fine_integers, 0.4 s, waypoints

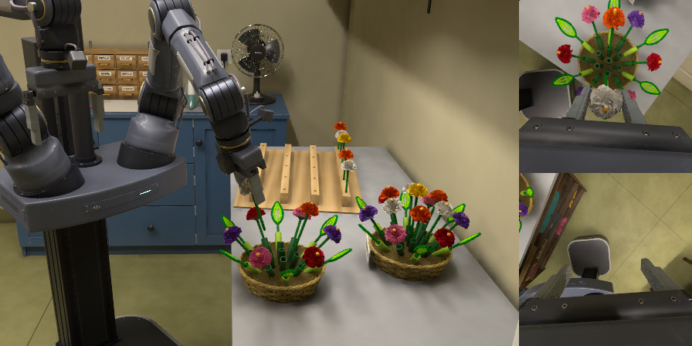R 389 -218 1203, 0 0 -100, 0 -100 0, 110. L 561 88 1048, 5 32 -95, 98 -17 -1, 47. Base. Camera 1312 -613 1512, -67 64 -38, 69 73 2
38950,-21812,120340,-31411,25,12,11000,56094,8772,104754,-22232,-18635,-3656,4711,0,0,0

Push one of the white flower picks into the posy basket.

38958,-21748,120348,-31416,25,29,11000,56944,8714,100230,-22318,-18591,-3747,3744,-3,-2,2
